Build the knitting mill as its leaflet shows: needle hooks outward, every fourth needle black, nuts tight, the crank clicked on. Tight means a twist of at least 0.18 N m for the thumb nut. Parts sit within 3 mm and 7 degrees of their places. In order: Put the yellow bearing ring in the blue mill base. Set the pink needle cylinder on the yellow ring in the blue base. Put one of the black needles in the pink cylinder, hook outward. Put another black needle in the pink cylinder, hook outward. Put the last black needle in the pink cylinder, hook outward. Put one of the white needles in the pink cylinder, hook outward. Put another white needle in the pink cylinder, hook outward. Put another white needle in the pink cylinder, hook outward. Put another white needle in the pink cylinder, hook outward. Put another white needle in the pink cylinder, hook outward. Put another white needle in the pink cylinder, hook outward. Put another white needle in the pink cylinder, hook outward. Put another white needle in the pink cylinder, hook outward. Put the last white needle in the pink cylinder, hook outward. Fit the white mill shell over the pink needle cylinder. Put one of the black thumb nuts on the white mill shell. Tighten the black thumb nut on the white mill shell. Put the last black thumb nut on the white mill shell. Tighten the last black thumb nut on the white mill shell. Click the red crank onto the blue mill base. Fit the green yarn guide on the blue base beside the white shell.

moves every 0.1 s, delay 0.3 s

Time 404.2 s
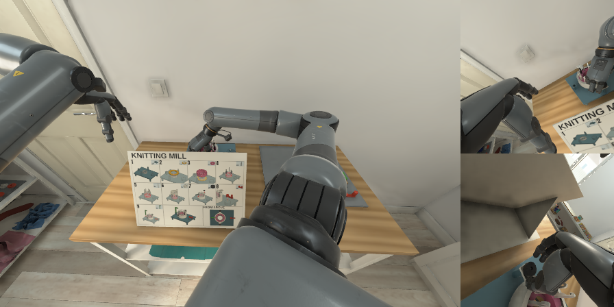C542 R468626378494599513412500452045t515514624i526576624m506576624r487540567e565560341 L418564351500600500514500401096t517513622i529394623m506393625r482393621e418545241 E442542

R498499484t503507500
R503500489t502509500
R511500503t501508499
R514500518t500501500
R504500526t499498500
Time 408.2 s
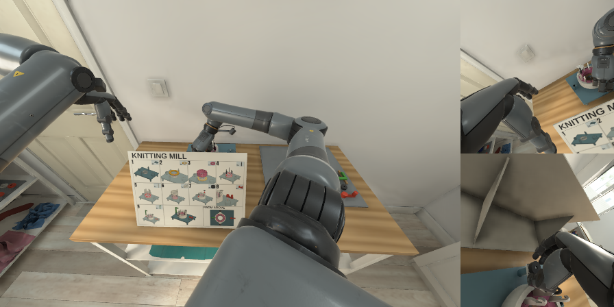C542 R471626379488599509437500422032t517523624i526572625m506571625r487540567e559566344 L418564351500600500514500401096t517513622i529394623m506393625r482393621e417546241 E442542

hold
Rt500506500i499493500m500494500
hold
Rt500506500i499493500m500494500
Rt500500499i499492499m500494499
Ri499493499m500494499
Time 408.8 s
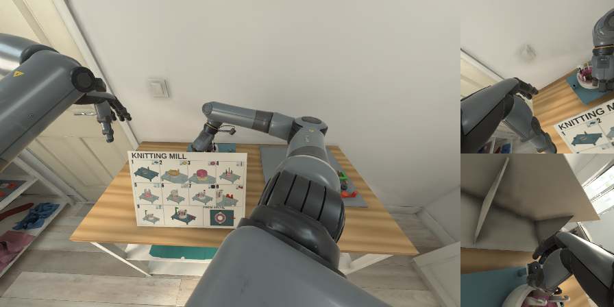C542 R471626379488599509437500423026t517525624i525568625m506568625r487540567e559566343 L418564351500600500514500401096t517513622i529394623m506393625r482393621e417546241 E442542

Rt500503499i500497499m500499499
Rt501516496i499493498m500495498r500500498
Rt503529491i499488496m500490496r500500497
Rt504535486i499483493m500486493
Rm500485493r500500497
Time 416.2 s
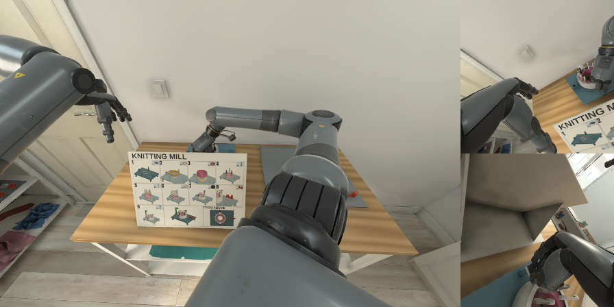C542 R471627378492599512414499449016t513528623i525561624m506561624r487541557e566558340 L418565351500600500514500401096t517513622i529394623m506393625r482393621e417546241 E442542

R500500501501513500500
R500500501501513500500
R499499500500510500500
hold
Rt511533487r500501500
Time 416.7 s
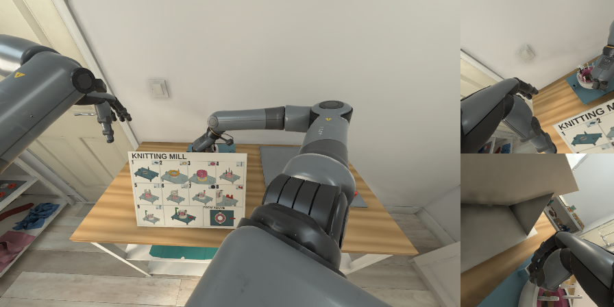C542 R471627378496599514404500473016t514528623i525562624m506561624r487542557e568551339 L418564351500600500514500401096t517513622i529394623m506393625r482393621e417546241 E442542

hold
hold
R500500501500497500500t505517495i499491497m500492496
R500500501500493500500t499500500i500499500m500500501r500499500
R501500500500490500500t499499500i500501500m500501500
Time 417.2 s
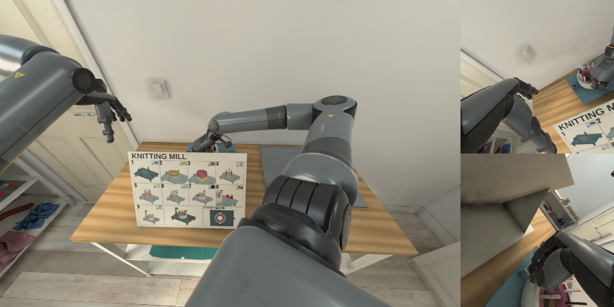C542 R471627378496599513403500476017t514528623i525561624m506561624r486543557e568550339 L418564351500600500514500401096t517513622i529394623m506393625r482393621e417546241 E442542

R501500501500487500500t499499500i500501500m500502500
R501500501500479500500t500499499i500502499m500502499
R502500500500471500500t500498500i500502500m500503500
R502500500500468500500t501494500i501507500m500508500r500499504e482521509
R501500500500470500500t502496500i501507500r500499505
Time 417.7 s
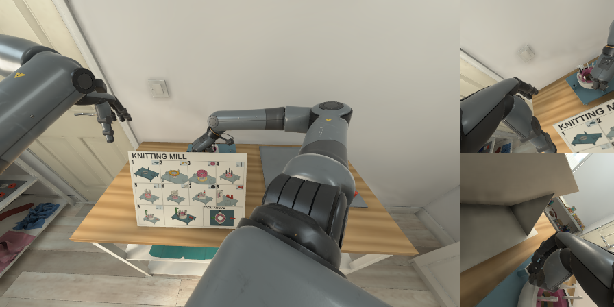C542 R471627379494599513409500459021t514526623i525564625m506563625r487542557e566557340 L418564351500600500514500401096t517513622i529394623m506393625r482393621e417546241 E442542

R500500499500482499500t502498500i500505500r500499507
R500500499500494499500t502500500i500501500r500500506
Rt501501500r500500505
Rt501501500
hold
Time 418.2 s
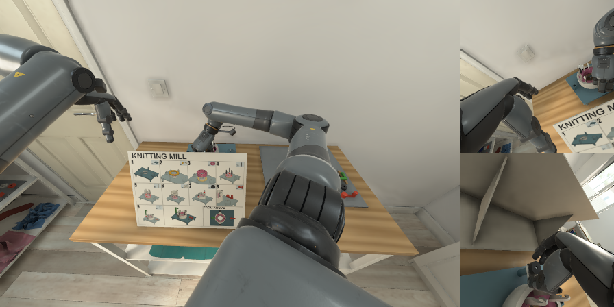C542 R472627378489599509437500423033t515521623i526572625m506571624r487540563e559565343 L418564351500600500514500401096t517513622i529394623m506393625r482393621e418546241 E442542

hold
Rt500502500i500497500m500497500
Rt500504500i500495500m500495500
Ri500495500
Rt500504500i500495500m500495500
Rt500503500i500495500m500495500
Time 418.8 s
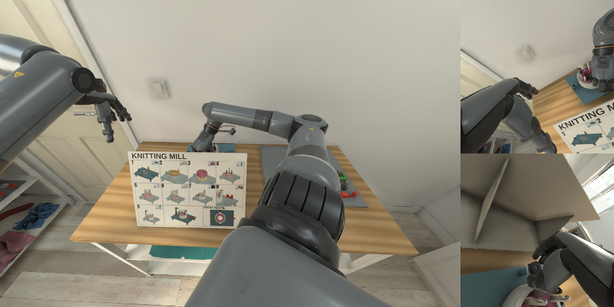C542 R472627378489599509437500423028t517524623i526569625m506569624r487541566e559565344 L418564351500600500514500401096t517513622i529394623m506393625r482393621e417546241 E442542

Rt500499500i500495500m500495500
Ri499495500m500499500
Rt501512497i500495498m500495498r500500499
Rt503525492i499490496m500490495r500500497
Rt504534487i499485494m500485493
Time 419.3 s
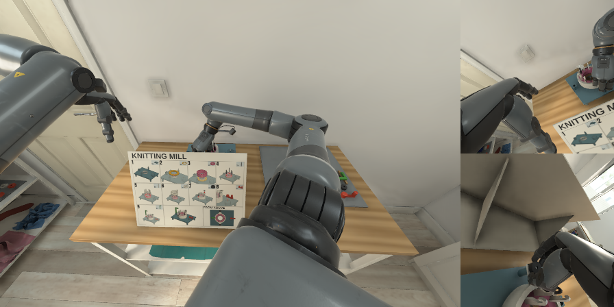C542 R472627378489599509437500423021t516525623i525562625m506563625r487541566e559565344 L418564351500600500514500401096t517513622i529394623m506393625r482393621e417546241 E442542

Rt503531488r500500497
Rt503531488i499484494m500485493r500500497
hold
R499500500500505500500r500500497
R499500500500510500500
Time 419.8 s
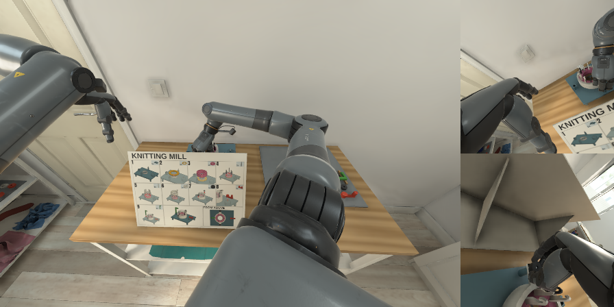C542 R472627378489599509436500423017t517529623i525562624m506563624r487541562e559565344 L418564351500600500514500401096t517513622i529394623m506393625r482393621e417546241 E442542

R499500500500512500500r500500497
R499499500500512500500
R499499500500513500500
R498499500501513501500t506531488m500484493r500501498
R498499501501513501500
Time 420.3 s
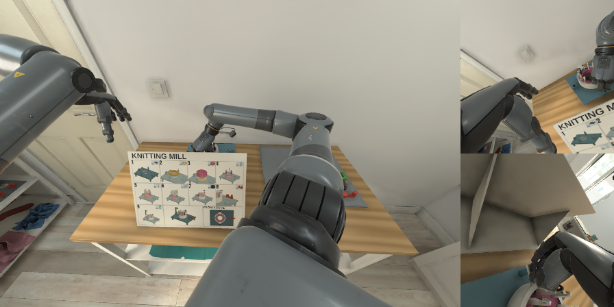C542 R472627378491599510425500434016t514529623i525561624m506563624r487541558e562562342 L418564351500600500514500401096t517513622i529394623m506393625r482393621e417546241 E442542

R498499501500513500500t508531488i499486495r500501499e507487497
R498499501500513500500
R498499502500512500500t511531487i499487495m500483492r500501500
R498499502500509501500
R498499502501507501500
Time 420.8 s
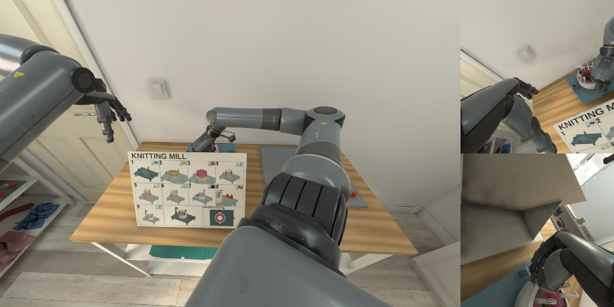C542 R471627378493599512412500453016t511529623i525560624m506563624r487542557e566556340 L418564351500600500514500401096t517513622i529394623m506393625r482393621e417546241 E442542

R498499502501506500500
R499499502501505500500t512532487e501490499
R499499502500505500500
R499499502500505500500
R499499502501505500500
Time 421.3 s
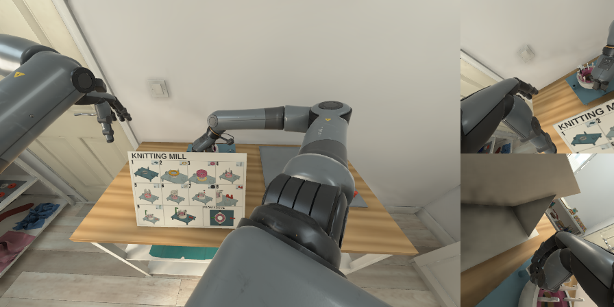C542 R471627378495599513407500464016t512529623i525560624m506563624r486543557e567553340 L418565351500600500514500401096t517513622i529394623m506393625r482393621e417546241 E442542

R499499502501505500500t513532487
R498499502500505500500
R498499502500506500500
R499499502500506501500
R499499502501505501500
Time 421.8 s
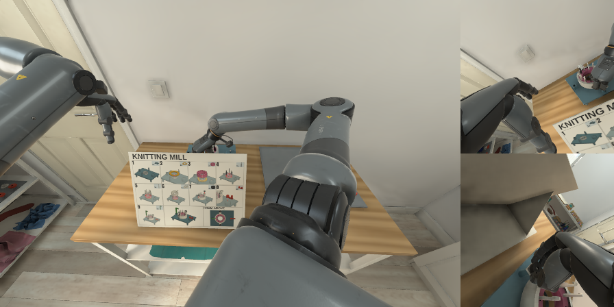C542 R471628378496599513404500471016t514528623i525560624m506563624r486543557e568551339 L418565351500600500514500401096t517513622i529394623m506393625r482393621e417546241 E442542

hold
R499499502500502500500
hold
hold
R500500500500500500500
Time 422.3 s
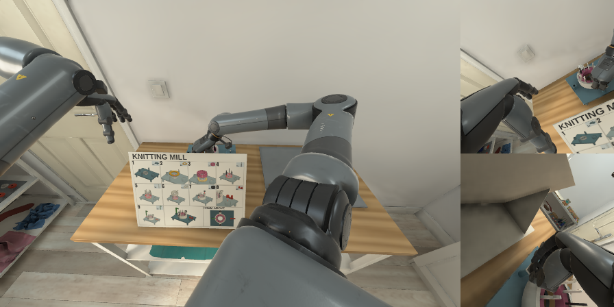C542 R471628378496599513403500476016t515528623i525560624m506563624r486543557e568549339 L418565351500600500514500401096t517513622i529394623m506393625r482393621e417546241 E442542

hold
hold
hold
R500500501500498500500t509528489i499490496m500486493
R500499502501494500500t504512497i500496499m500494498
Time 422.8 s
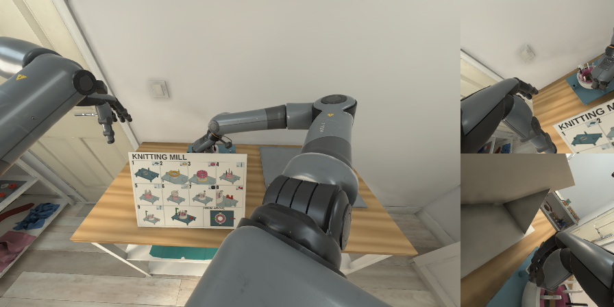C542 R471628378496599513403500476016t516529623i525560624m506563624r486543557e568549339 L418565351500600500514500401096t517513622i529394623m506393625r482393621e417546241 E442542

R500499502501490500500t499500500i500499500m500501500
R500499501500488500500t499499500i500501500
R499499501500491500500t499498500m500501500
R499499501500494500500t499498500i500502500m500502500
Rt499496500i500504500m500504500
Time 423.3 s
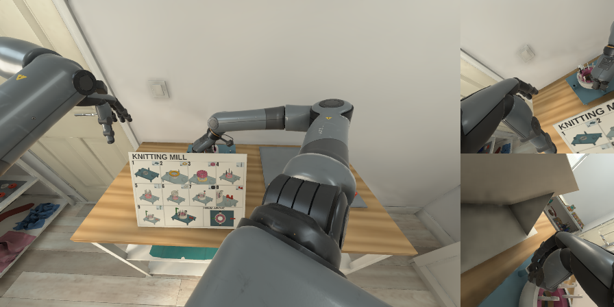C542 R471627378494599513408500461020t516527623i525562624m506565625r486543557e567554340 L418565351500600500514500401096t517513622i529394623m506393625r482393621e417546241 E442542

Rt500494500i501510500m500507500r500499505
hold
Rt501498500i501505500r500499505
Ri500502500m500502500r500499505
R500498500t501500500i500502500m500502500r500499505
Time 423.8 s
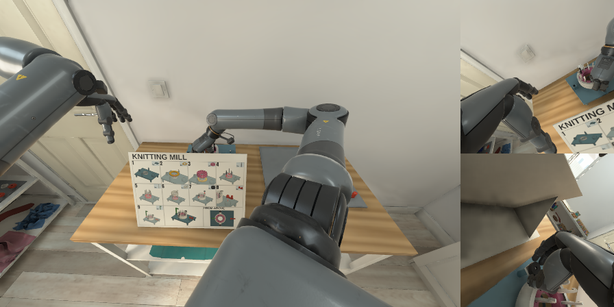C542 R471627378494599513409500458035t516520623i526572624m506571625r487542561e567555340 L418565351500600500514500401096t517513622i529394623m506393625r482393621e417546241 E442542

R500495500
R500490499
R502486499
R507484500500503500500e507489495
R512484501499507500500e512489491
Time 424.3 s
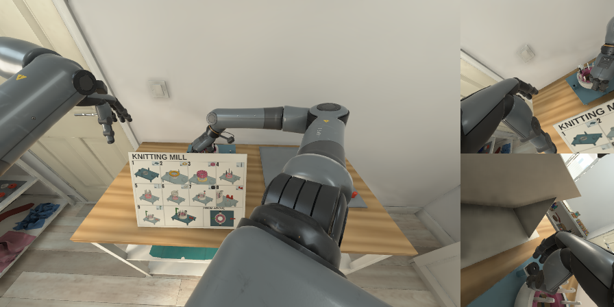C542 R471625378494599513409500458037t517520623i526574624m506574625r487540566e567554340 L418565351500600500514500401096t517513622i529394623m506393625r482393621e417546241 E442542

R523491503499513500500
R533498505499518500500
R531501505499517500500
R522502504500512500500
R510501502500506500500
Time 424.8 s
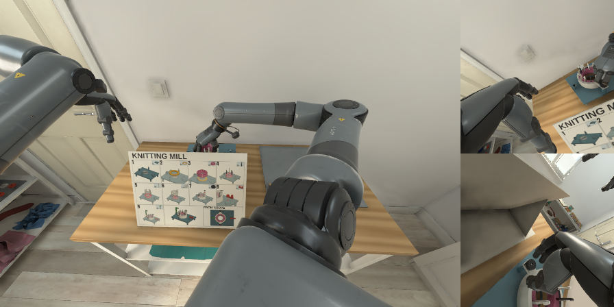C542 R483619380496599513402499478037t517520623i526574624m506574625r487541566e577553333 L418564351500600500514500401096t517513622i529394623m506393625r482393621e417546241 E442542

R503501501500502499500
Re499495501
hold
hold
hold
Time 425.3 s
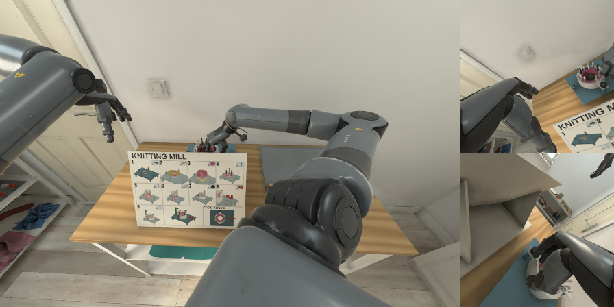C542 R487620381498599513401500486037t517520623i526574624m506574625r487541566e581555329 L418565351500600500514500401096t517513622i529394623m506393625r482393621e417546241 E442542

Re501516498
Re503531495
Re501538494
Re498541493
Re495542492
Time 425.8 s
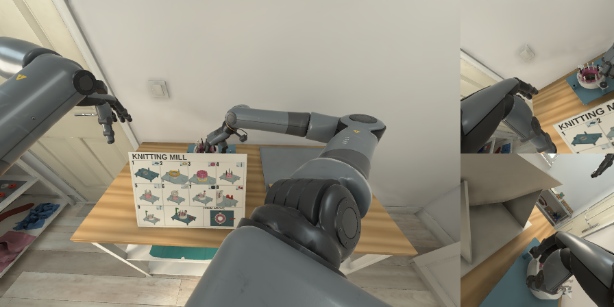C542 R487620381498599513401500486037t517520623i526574624m506574625r487541566e582561328 L418565351500600500514500401096t517513622i529394623m506393625r482393621e417546241 E442542

Re491542492
Re488542491
Re489531493
hold
hold
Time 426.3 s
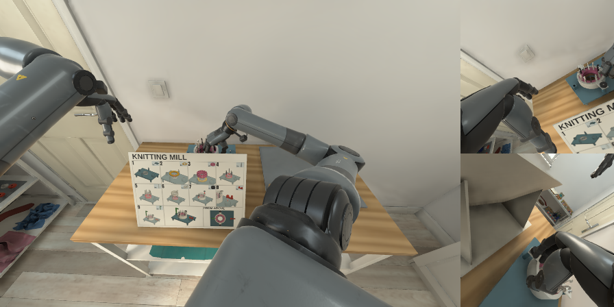C542 R487620381498599513401500486037t517520623i526574624m506574625r487541566e578583324 L418565351500600500514500401096t517513622i529394623m506393625r482393621e417546241 E442542

R511501501500506500500
R524503503499513500500
R538505504499521500500
R548507504499528500500
R554508502499531500500
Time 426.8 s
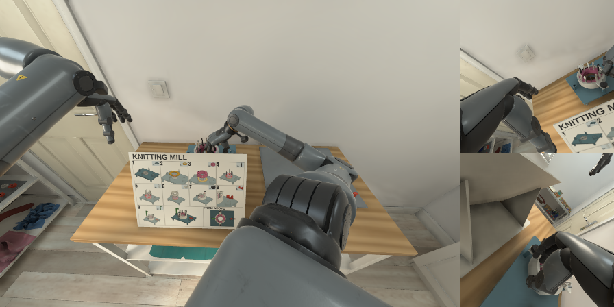C542 R492621382499599512400500495037t517520623i526574624m506574625r487541566e580587320 L418565351500600500514500401096t517513622i529394623m506393625r482393621e417546241 E442542

R555507500499531501500
R554507497499531501500
R554508495498531500500
R554508493498531500500
R553508491499531500500
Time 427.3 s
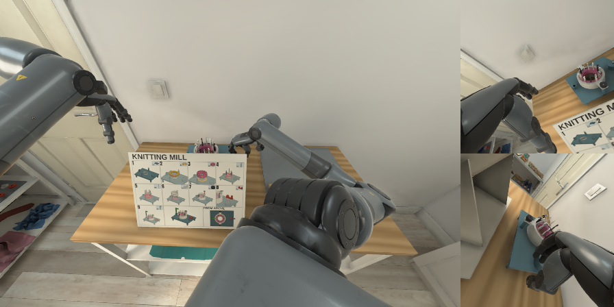C542 R520625382504600509413499549037t517520623i526574624m506574625r487541566e590591296 L418565351500600500514500401096t517513622i529394623m506393625r482393621e417546241 E442542

R553508490499531500500
R554508489499531501500e488518460
R553508488499531501500e480525463
R553509487499532501500
R553509487499532501500
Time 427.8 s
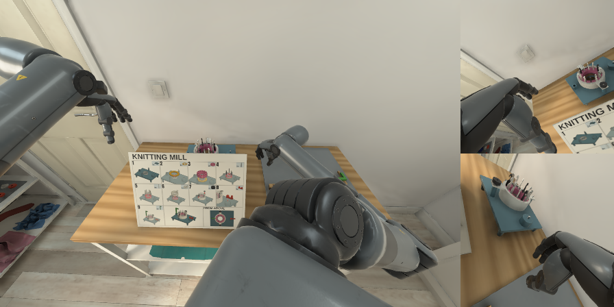C542 R549629378506600504455499589037t517520623i526574624m506574625r487541566e590596273 L418565351500600500514500401096t517513622i529394623m506393625r482393621e417546241 E442542

R553509488499531501500e491504479
R553508488500531500500e493502484
R554508488500531500500
R553508488500531501500
R553508488500531501500
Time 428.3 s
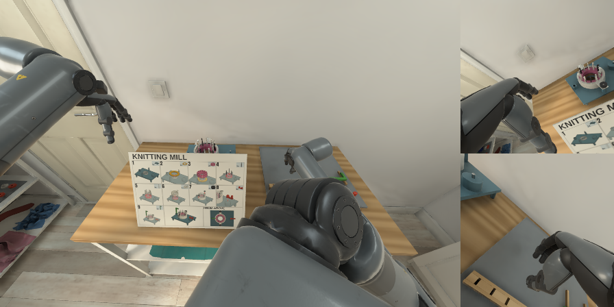C542 R578633371504600500513500599037t517520623i526574624m506574625r487541566e583602259 L418565351500600500514500401096t517513622i529394623m506393625r482393621e417546241 E442542

R553508488500531501500
R553508488500531501500
R553509488501532500500
R553509488501532500500
R552509488501530500500
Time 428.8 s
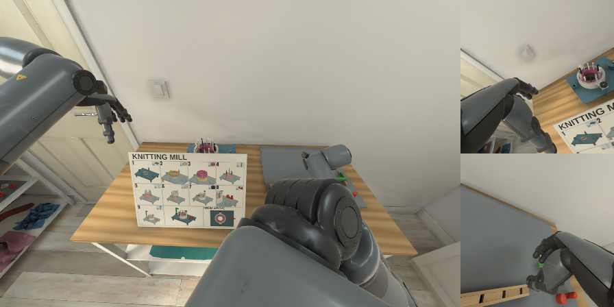C542 R611638363500600499570501571037t517520623i526574624m506574625r487541566e578606258 L418565351500600500514500401096t517513622i529394623m506393625r482393621e417546241 E442542

R549510489501528500500e504501518
R537514492500522500500
R523515496500514500500
R510510499500507500500
hold
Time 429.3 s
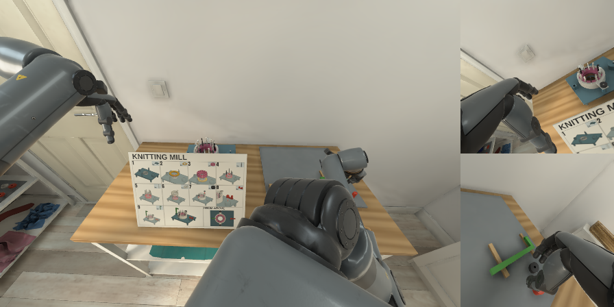C542 R634643358499600500595501532037t517520623i526574624m506574625r487541566e578608266 L418565351500600500514500401096t517513622i529394623m506393625r482393621e417546241 E442542

hold
hold
hold
hold
hold
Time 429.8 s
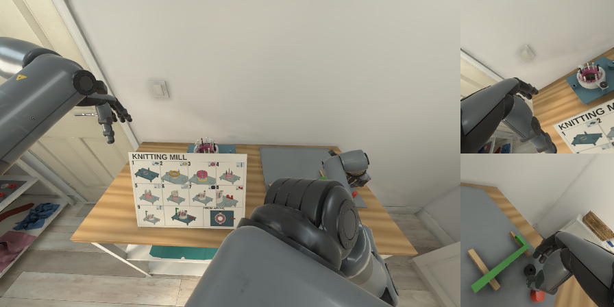C542 R637645357499600500597501526037t517520623i526574624m506574625r487541566e578609268 L418565351500600500514500401096t517513622i529394623m506393625r482393621e417546241 E442542

R500500500
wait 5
R499505501
R499510502500499499500
R500512502
R500511500
R500507500
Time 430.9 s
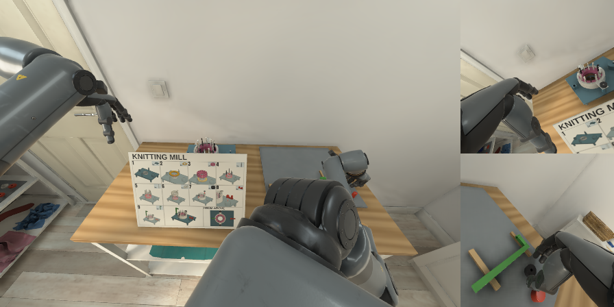C542 R636647358500600500597500526037t517520623i526574624m506574625r487541566e578609268 L418565351500600500514500401096t517513622i529394623m506393625r482393621e417546241 E442542

hold
hold
Ri500503501
Rt500503500i500500501m500497500
Rt500505500i500497501m500495500
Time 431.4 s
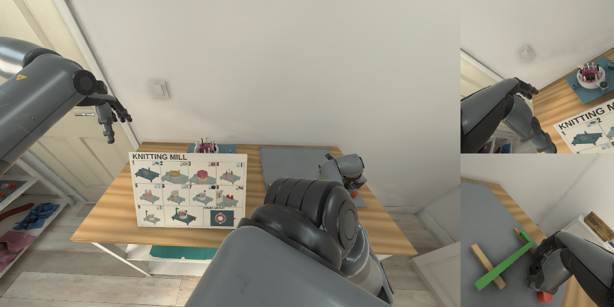C542 R636650358501600500596499527036t517520623i526571624m506574625r487541566e577610268 L418565351500600500514500401096t517513622i529394623m506393625r482393621e417546241 E442542

Ri500496500m500495500
Rt500504500i500495500m500495500
Rt500504500i499494500m500495500
Rm500495500
Rt500504500i499494500m500495500
Rt499500500i500499500m500499500
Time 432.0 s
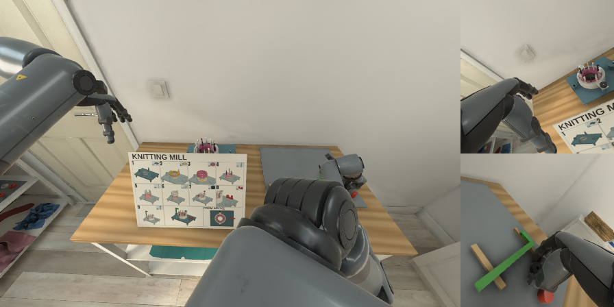C542 R636651358500600500596500527024t517526623i525566625m506567625r487541566e577610268 L418565351500600500514500401096t517513622i529394623m506393625r482393621e417546241 E442542

Rt500505499i500497499m500498499
Rt501511497i500496498m500496498r500500497
Rt502514496i500494498m500494497
Rr500500497
Rt501513497i499493498m500493497r500500497
